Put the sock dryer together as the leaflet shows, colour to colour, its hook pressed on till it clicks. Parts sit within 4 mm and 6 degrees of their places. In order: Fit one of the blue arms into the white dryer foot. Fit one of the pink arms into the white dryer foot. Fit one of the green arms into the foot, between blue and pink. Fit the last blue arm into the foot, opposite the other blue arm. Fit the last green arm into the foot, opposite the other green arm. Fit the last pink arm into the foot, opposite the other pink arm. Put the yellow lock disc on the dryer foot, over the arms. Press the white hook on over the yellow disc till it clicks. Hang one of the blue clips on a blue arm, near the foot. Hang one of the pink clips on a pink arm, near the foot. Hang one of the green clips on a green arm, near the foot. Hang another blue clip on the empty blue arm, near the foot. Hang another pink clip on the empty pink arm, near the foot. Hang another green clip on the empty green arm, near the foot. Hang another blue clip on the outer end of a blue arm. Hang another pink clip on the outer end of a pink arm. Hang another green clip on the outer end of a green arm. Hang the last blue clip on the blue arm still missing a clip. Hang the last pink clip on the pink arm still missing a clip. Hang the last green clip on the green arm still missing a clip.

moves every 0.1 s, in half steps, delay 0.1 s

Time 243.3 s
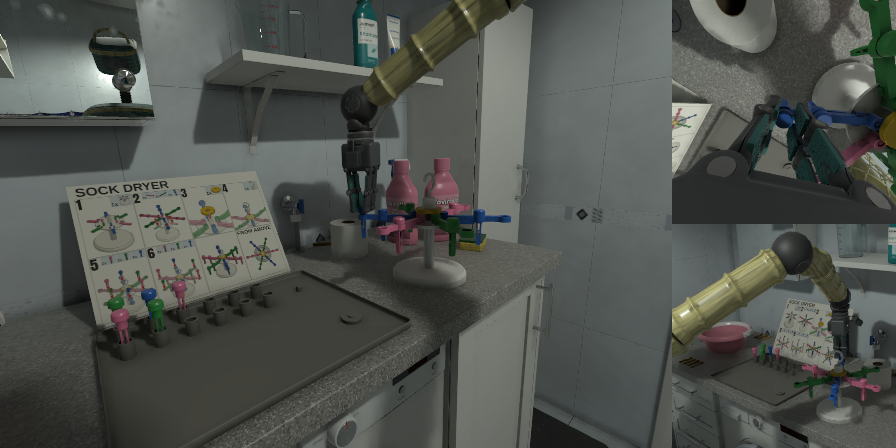C513 R515536449500600502585501448021e605421392

R500504500
hold
hold
R500500498500500500511
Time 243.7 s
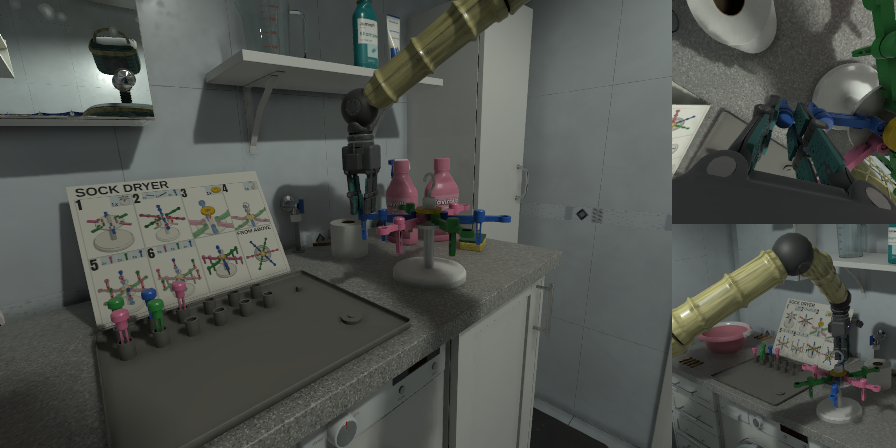C513 R515536449500600502585501448021e605422392

hold
hold
hold
R498490498
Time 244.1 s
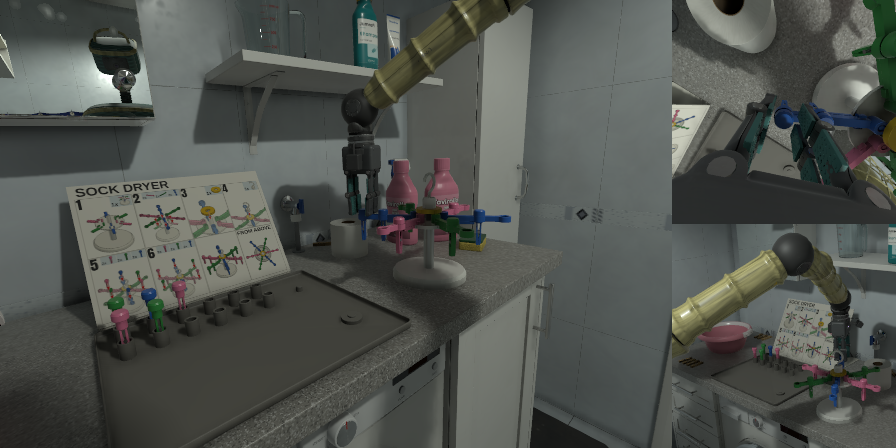C513 R515536449500600502585501448032e605422392

R498474498
R483466490500496500500
R461472475500492498500
R434484458500486498500
